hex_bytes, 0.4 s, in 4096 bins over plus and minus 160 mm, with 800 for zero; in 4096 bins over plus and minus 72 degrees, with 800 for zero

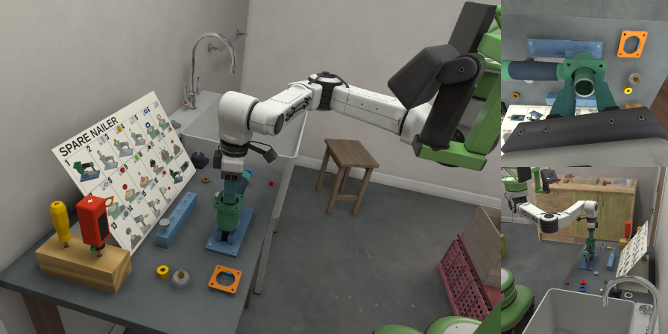R 2 486 656, 0 100 0, -2 0 -100, 33. Base. Camera 657, 6 52 85, 99 -11 0

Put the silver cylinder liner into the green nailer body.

8068077D7800800800C15800800800
